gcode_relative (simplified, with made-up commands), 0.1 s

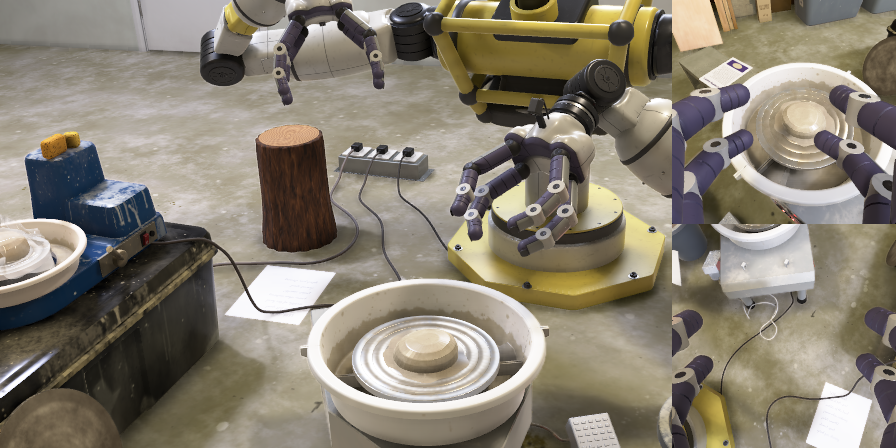R 592 -325 655, 48 38 -79, 53 -84 -8, 180, tips 29 -103 234, 29 102 235, -29 102 235, -29 -102 235. L 911 176 546, 87 -21 -45, -26 -97 -4, 87, tips 29 62 235, 29 -50 235, -29 -50 235, -29 51 235. Camera 2122 638 1189, -76 -49 -44, -51 86 -8

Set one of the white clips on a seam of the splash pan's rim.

T1 G91 G1 X1.2 Y0.1 Z0.0 A-0.9 B0.2 C0.1 S180.0
T2 G91 G1 X-8.8 Y-12.0 Z-9.7 A0.0 B0.2 C1.5 S66.2
T2 M100 (thumb) 0.0 -3.9 0.0
T2 M100 (index) 0.0 3.6 0.0
T2 M100 (middle) 0.0 3.6 0.0
T2 M100 (ring) 0.0 -3.7 0.0
